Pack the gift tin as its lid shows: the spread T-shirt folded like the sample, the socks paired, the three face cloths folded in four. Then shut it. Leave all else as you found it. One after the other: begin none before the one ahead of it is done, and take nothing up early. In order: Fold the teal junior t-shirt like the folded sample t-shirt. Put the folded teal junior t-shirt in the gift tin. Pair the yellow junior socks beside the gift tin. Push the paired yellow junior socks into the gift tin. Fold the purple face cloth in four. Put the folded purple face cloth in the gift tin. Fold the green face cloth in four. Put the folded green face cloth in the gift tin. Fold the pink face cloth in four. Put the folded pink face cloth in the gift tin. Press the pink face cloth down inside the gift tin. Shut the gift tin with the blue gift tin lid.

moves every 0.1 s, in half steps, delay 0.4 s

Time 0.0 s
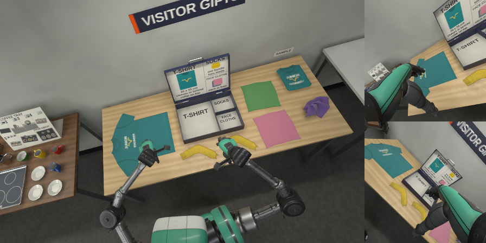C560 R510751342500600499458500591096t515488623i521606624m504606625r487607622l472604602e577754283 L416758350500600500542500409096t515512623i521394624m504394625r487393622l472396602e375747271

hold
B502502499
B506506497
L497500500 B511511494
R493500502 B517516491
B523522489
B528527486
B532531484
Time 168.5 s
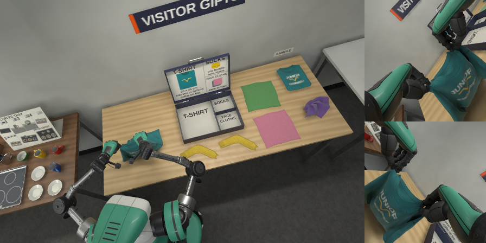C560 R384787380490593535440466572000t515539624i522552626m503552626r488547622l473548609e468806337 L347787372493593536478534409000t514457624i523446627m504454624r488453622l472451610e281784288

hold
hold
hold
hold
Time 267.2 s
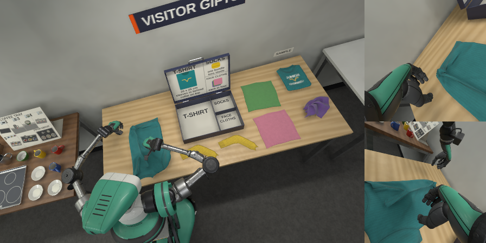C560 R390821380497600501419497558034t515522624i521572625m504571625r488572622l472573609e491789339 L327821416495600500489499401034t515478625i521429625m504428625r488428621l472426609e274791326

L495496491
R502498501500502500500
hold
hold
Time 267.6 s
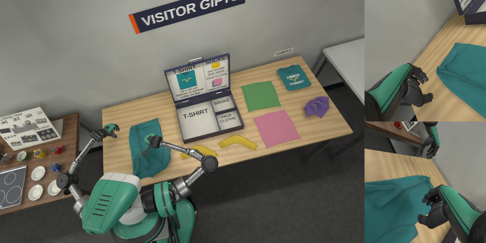C560 R392818385499600500425500566034t515522624i521572625m504571625r488572622l472573609e490788340 L323818411500600501487501401034t515478625i521429625m504428625r488428621l472426609e269792321

R501500508500498500500t500497500i500503500m500503500r500503500l500503500 L503500490500504500500t500503500i500497500m500498500r500497500l500497500
R500502518500496500500t500495500i500505500m500505500r500505500l500505500 L505500475500510500500t500508500i500492500m500492500r500492500l501493500
R501504530500494500500l500505500 L508502462500514500500
R502504538501492498500 L511502452500518500500l500495500
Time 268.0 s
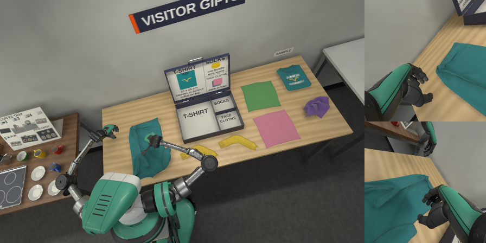C560 R393818385500600500426500567034t515522624i521572625m504571625r488572622l472573609e490788340 L322818410500600500487500401034t515478625i521429625m504428625r488428621l472426609e269792321

R503506547501490498500 L518502444500524500500
R503508552502488501500 L520504441498526499500e479502469
R503510552502488501500 L522506443498526499500
R503510552500490500500 L522506443500526500500
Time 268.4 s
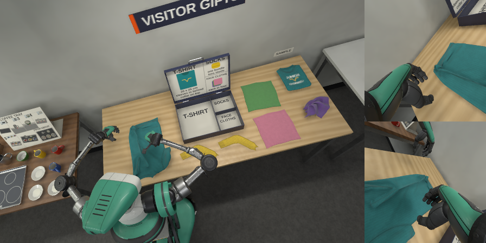C560 R393819390500600500424500565043t515518624i521576625m504576625r488577622l472578609e488789342 L324818404500600501479501402048t515485625i521422625m504421625r488421621l473420609e265793317

R502510548500490500500 L522508445500526500500
R502510548502490501500 L524510450497526500500
R500512547502488501500 L526510454497526500500
R500512547500488500500 L527510455500526500500
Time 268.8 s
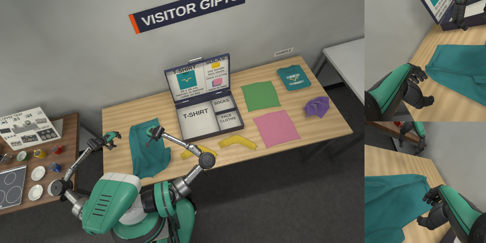C560 R394821401500600500419500558044t515518624i521576625m504576625r488577622l472579609e485790346 L328819392500600501462501408050t515486625i521421625m504420625r488420621l473418609e261794311

R497514544500490500500 L527510458500526500500
R495514543502490501500e479500519 L528510461498526499500
R495514543503490500500 L529510465498526499500e498500496
R495514543501492498500 L534512466498524499500
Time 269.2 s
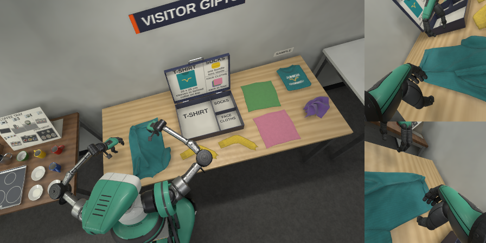C560 R394823411500600500414500551044t515518624i521576625m504576625r488577622l472579609e481791350 L333821382500600500445500417050t515486625i521421625m504420625r488420621l473418609e259796307

R494516542500492500500 L543512471500524500500
R494522542500492500500 L551518473500524500500
R494520545502492501500 L560518477500524500500
R494522545502492501500 L568518478500524500500
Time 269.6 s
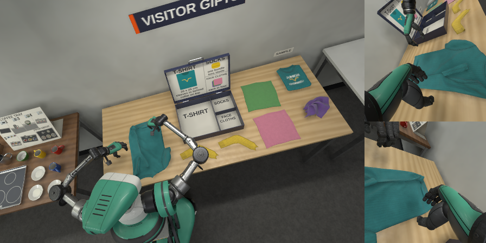C560 R393826421500600500411500545044t515518624i521576625m504576625r488577622l472579609e475791355 L340824374500600500430501429050t515486625i521421625m504420625r488420621l473418609e259796306

R494522542500494500500 L571520481500524500500
R494524539500494500500 L574520483500522500500
R493522536503492500500 L576520487498522499500
R494522532503492500500 L575522492500524500500e543506549
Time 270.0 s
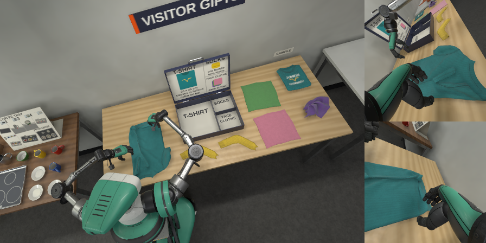C560 R391831430500600500408500539044t515518624i521576625m504576625r488577622l472579609e468794360 L351827368500600500418500442050t515486625i521421625m504420625r488420621l473418609e263799313

R494522526500492500500 L571522496500524500500
R495520522500492500500 L569520498501522498500
R496518517 L565520500501516498500
R498518514 L563522503501512498500
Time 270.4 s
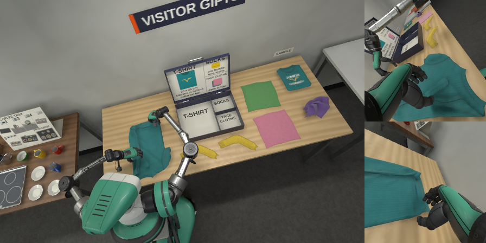C560 R390836438500600500406500534044t515518624i521576625m504576625r488577622l472579609e460796364 L367832365500600500410500457050t515486625i521421625m504420625r488420621l473418609e271801323

R498518512 L561522504500508500500
R498516512 L563522506500508500500
R497516510 L563522508501506498500
R497516510 L563522508501506498500e549504525
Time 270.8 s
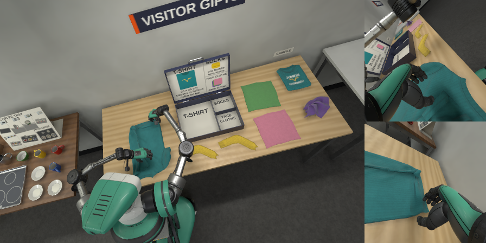C560 R389840442500600499405500530044t515518624i521576625m504576625r488577622l472579609e454798366 L381837365500600500405500470050t515486625i521421625m504420625r488420621l473418609e282803332

R496516507 L563524508501506498500
R498514506 L560522509500506500500
R499512504 L556520508500506500500
R499510502 L546516507501506498500
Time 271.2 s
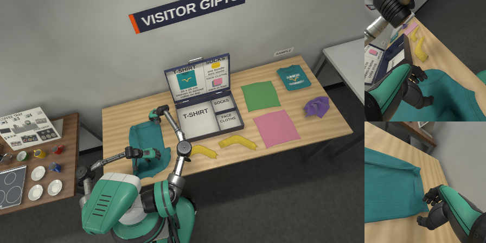C560 R388844445500600500405500530044t515518624i521576625m504576625r488577622l472579609e451799367 L395842367500600500403500476050t515486625i521421625m504420625r488420621l473418609e293805338

R497508500 L535512505
R498504499 L523510504
R498502499 L512506502
hold
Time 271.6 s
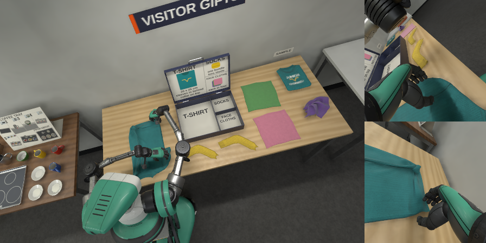C560 R388847446500600500405500530044t515518624i521576625m504576625r488577622l472579609e449800367 L407846369500600499402500480050t515486625i521421625m504420625r488420621l473418609e305807342

L500498500
hold
L500500500500502500500
R500500500
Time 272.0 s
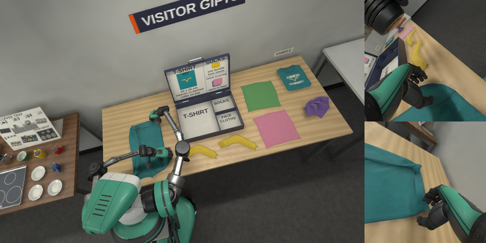C560 R387848446500600500405500530044t515518624i521576625m504576625r488577622l472579609e449801367 L411848370500600500402500481050t515486625i521421625m504420625r488420621l473418609e308808343

R500504500 L501504498500504500500
R498508499 L501506498500506500500
R497512500 L503510500500508500500
R497514500 L503510500500510500500
R497514500 L503512500500512500500
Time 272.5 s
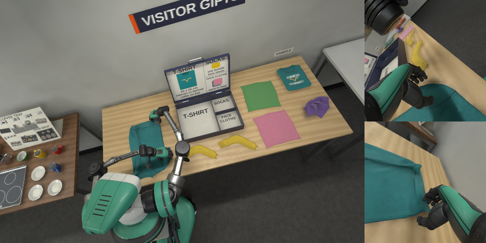C560 R387848446500600500405500530044t515518624i521576625m504576625r488577622l472579609e449801367 L411848370500600500402500482050t515486625i521421625m504420625r488420621l473418609e308808343

R497514500 L503512500500512500500
R497514500 L501512498500510500500
R497512500 L501510498500508500500
R498510499 L501510498500508500500
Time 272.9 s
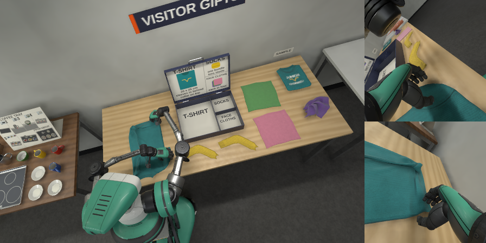C560 R387851446500600500405500530044t515518624i521576625m504576625r488577622l472579609e448802367 L412851370500600500401500489050t515486625i521421625m504420625r488420621l473418609e309810342

R498508499 L501508498500506500500
R500506500 L501504498500504500500
hold
R498500499 L500500500
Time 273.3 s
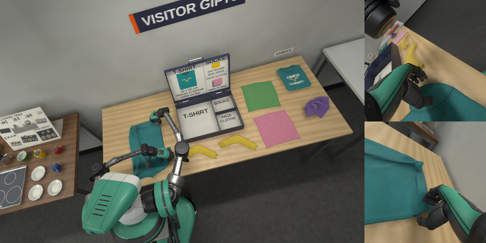C560 R386854447500600500405500530044t515518624i521576625m504576625r488577622l472579609e448804367 L412853370500600500400500496050t515486625i521421625m504420625r488420621l473418609e310811342

hold
hold
hold
R500504500 L500504500
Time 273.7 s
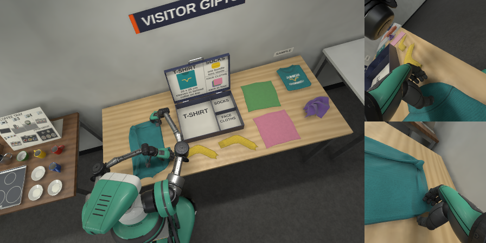C560 R386855447500600500405500530044t515518624i521576625m504576625r488577622l472579609e447804367 L412854369500600500400500499050t515486625i521421625m504420625r488420621l473418609e310812342

R500508500 L500508500
R500510500 L500512500
R500510500 L500512500
R500510500 L501512498
R500508500 L501510498
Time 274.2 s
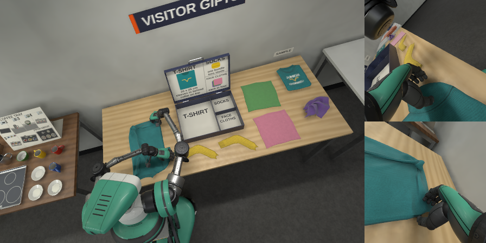C560 R386856446500600500405500530044t515518624i521576625m504576625r488577622l472579609e447804367 L412855370500600500400500499050t515486625i521421625m504420625r488420621l473418609e310812342

L500506500
R501504498
hold
hold
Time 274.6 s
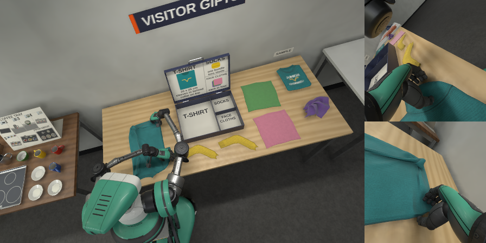C560 R386858447500600500405500530044t515518624i521576625m504576625r488577622l472579609e447805367 L413858369500600499400500499050t515486625i521421625m504420625r488420621l473418609e311814342

L500502500
Rm501501501 L500504500
hold
L500504500
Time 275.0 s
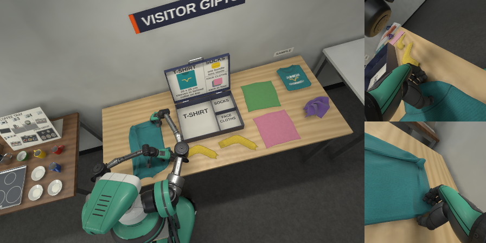C560 R386858447499600500405499530044t515517624i521576625m504576625r488577622l472579609e447806367 L413858369500600500400500499050t515486625i521421625m504420625r488420621l473418609e311814342

Rm500501501
hold
Rt500503500i500497500m500498500r500497500l500498500 Lt500496500i500502501m500503500r500502500l500504500
R498504499t500505500i500495500m500495500r500495500l500496500 L497504500t500493500i500505500m500505500r500505500l500506500e494496501
R497504500t500505500r500495500l500496500e496492502 L494504501t500494500m500505500l500506500
R497504500t500505500i500495500m500496500r500495500l500496500 L494504501t500495500i500506500m500505500r500504500l500506500
R497504500t500504500i500496500m500496500r500495500l500495500 L496504499t500495500i500505500m500505500r500504500l500506500
R497504500t500504500i500496500m500496500r500495500l500495500 L496504499t500495500i500505500m500505500r500504500l500505500
R499504502t500504500i500495500m500496501r500495500l500495500 L494504501t500495500i500505500m500505500r500504500l500505500
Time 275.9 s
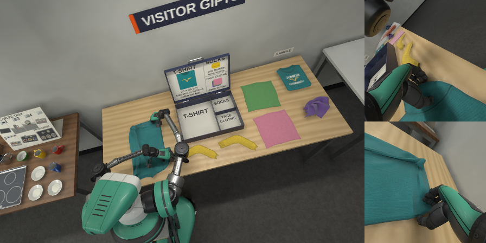C560 R386858446499600500405499530038t515521624i521573625m504573625r488573622l472576609e447805367 L412858370500600500400500499044t515483625i521424625m504424625r488424621l472423609e310813342

R499504502t500504500m500496501r500495500l500495500 L494504501t500494500i500505500m500505500r500504500l500505500
R499504502t500505500i500495500m500496500r500495500l500495500 L494504501t500494500i500505500m500505500r500504500l500505500
R499504502t500505500i500495500m500495500r500495500l500495500 L494504501t500494500i500505500m500505500r500504500l500505500
R497504503t500505500i500495500m500496500r500494500l500494500 L496504499t500493500i500505500m500505500r500504500l500505500
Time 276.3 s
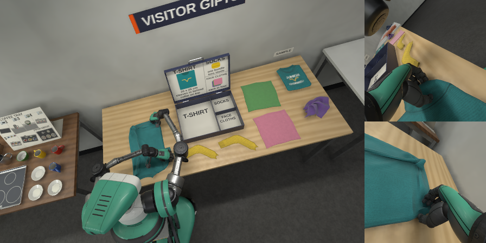C560 R385858447499600500405499530028t515525625i521568625m504568625r488567622l472570609e446804367 L411858369500600500400500499034t515479625i521431625m504430625r488428621l472430609e309813342

R496504502t499505500i500495500m500496501r500494500l500494500 L496504499t500493500i500505500m500505500r500504500l500505500
Rt499505500i500495500m500496501r500494500l500494500 L496506499t500493500i500505500m500505500r500504500l500505500
R499504502t500505500i500495500m500496501r500494500l500494500 L496506499t500493499i500506500m499506500r500504500l500505500
R499504502t500506500i500494500m500495500r500494500l500494500 L494506501t501492499i500506500m499506500r500504500l500505500
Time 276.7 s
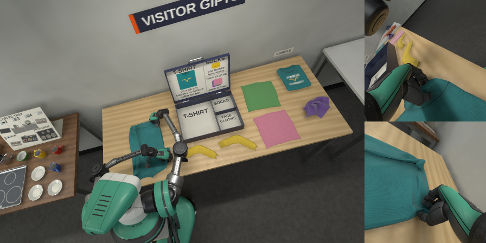C560 R384858447499600500405499530017t516531625i521563625m504563625r488561622l472564609e445804368 L410858370500600500400500499022t515473625i521437625m504436626r488433621l472436609e308813341

R499504502t500506500i500494500m500495500r500494500l501494500 L494506501i500506500m500506500r500504500l500505500
R499506502t500507500i500494500m500495500r500495499l501494500 L494504501t501494500i500506500m500506500r500504500l501505500
R499506502t500508499i500493499m500495500 L496504499t501495500i500507499m500506500r500504500l501505500
R497506500t500509499i500493498m500495500 L496504499t501494500i500507498m500507499r500504500l500505500
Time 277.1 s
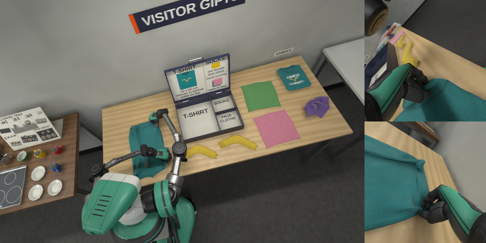C560 R383858447499600500405499530007t515536625i521557626m504557625r488553622l472556609e444804368 L409858369500600500400500499008t514467625i521443626m504443626r488439621l472442609e307813341

Rt500504498m500495500r500499500 L494506501i500505498m501503498r500505500l500503500
Rt500510497i499494498m500499499 Lt502483494i499510496m501506496r500509500
Rt502525491i498486494m500494497 L497506500t503471488i498516493m501509495
Rt504537485i497481492m501492496 Lt505464482i497520491m501512494
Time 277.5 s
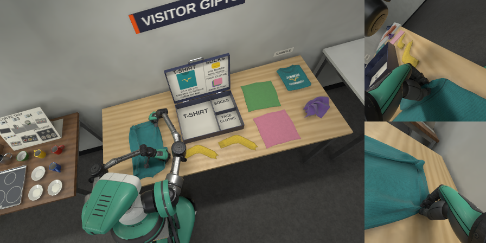C560 R383858447499600500405499530000t515539626i521552626m504552626r488548621l473550610e443804368 L408858369500600500400500499000t514463625i521447626m503448627r488443621l472449609e306813341

Rt504539482i497479490m501491495
Rm501491495
Rm500490495
hold
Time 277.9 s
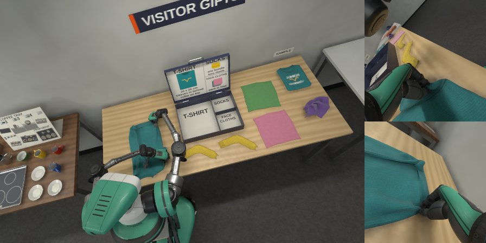C560 R382858447500600500405500530000t515540626i521551626m504550625r488547621l473549610e443804368 L408858369501600500400501499000t514463626i521449626m504450626r488452622l472451609e306813341

hold
hold
hold
hold
R499502502500500497500 L497500497500500500500
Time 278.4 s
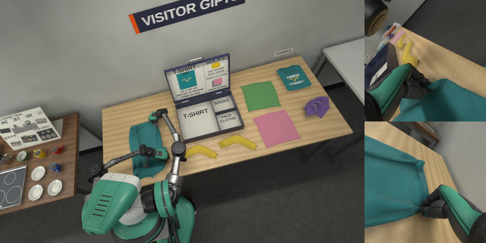C560 R382858447500600500405500530000t515542626i523550626m504549625r488547621l473549610e443804368 L408858370501600500400501499000t515462625i523449626m504450626r488453621l472451609e306813341

R497498500 L494496498
R496492499501500496500t504537483 L490488497500500497500
R494486498501500493500 L488480495501500496500
R493480496502500491500 L488476495501500496500
R490480497502500491500 L487474494501502496500
R490482497502500491500 L484476494501500496500
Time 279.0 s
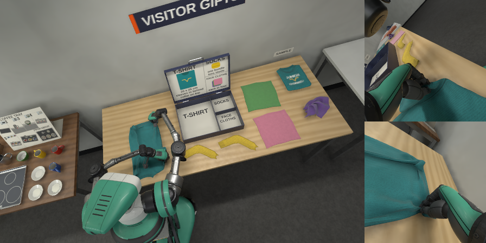C560 R382857448502600500405502530000t515543625i523551626m504549625r488547621l473549610e442804368 L407857369501600500400501499000t515462625i523449626m504450626r488453621l472451609e305813341

R490484497502500491500 L485478496501500496500
R490486497502500491500 L485482496501500496500
R490490497503500490500 L484486494499500494500
R488492495503500490500 L484488494499498494500
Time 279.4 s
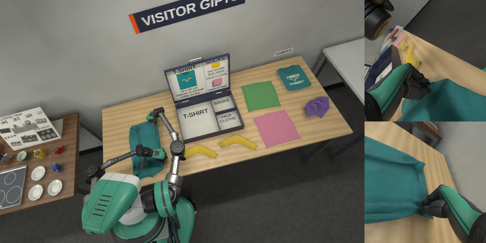C560 R380853447508600502405507530000t515544625i523551626m504549626r488547621l473549610e441801369 L404852368505600501400505499000t515462625i523449626m504450626r488453621l472451609e300812339

R488494495502500491500 L484490494501496493500
R488492498501500490500 L483490496501494493500
R488494498502500488500 L483490496499494492500
R487494497503500490500 L482492493499494492500t504465483e470500486
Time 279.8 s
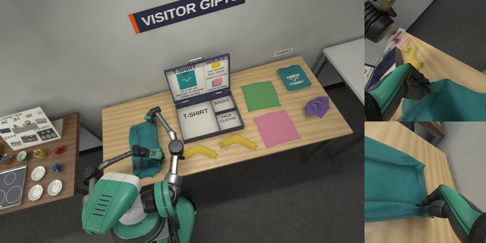C560 R378851446515599504406513530000t515544625i523551626m504549626r488547621l473549610e439798369 L401849367509600502400509498000t515462625i523449626m504450626r488453621l472451609e296813338

R488496495502500491500 L482494493502494491500
R488496495502500491500 L484492494502494491500
R485494496503500490500 L483492496499494492500
R485496496503500490500 L481496495499494492500
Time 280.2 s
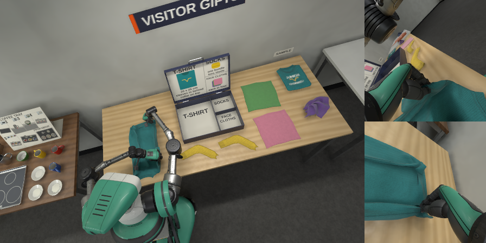C560 R376850446522597505407520530000t515544625i523551626m504549626r488547621l473549610e436797369 L397847366514599502401515494000t515462625i523449626m504450626r488453621l472451609e290813335

R487498497501500490500 L481498495502494491500
R490500497501500490500 L484498494502496491500
R487500497503500490500 L484498494499496492500
R487500497503500490500 L484500494499494492500
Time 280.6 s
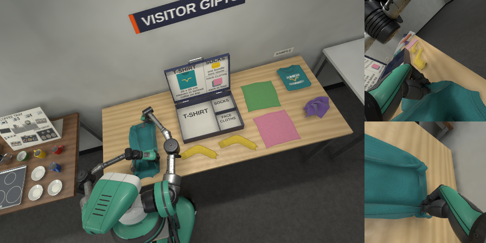C560 R374849445529595507408526531000t515545625i523551626m504549626r488547621l473549610e432795370 L394845366520598504403521490000t515462625i523448626m504450626r488453621l472451609e284815331

R485500496503500490500 L484502494499494492500
R488500495503500490500 L483502496499494492500
R488502495502500491500 L483504496499494492500
R487502497501500490500 L484504494499494492500
